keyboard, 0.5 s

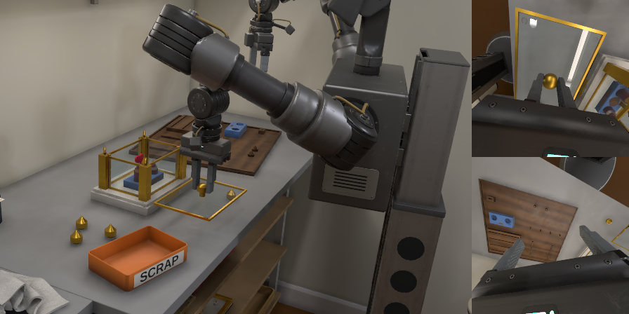R 92 340 1653, 0 100 0, 23 0 -97, 110. L -34 532 1215, 0 100 0, -89 0 45, 27. Base. Camera 1423, 3 35 94, 100 -8 0

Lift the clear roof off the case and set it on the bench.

L> f52 x10
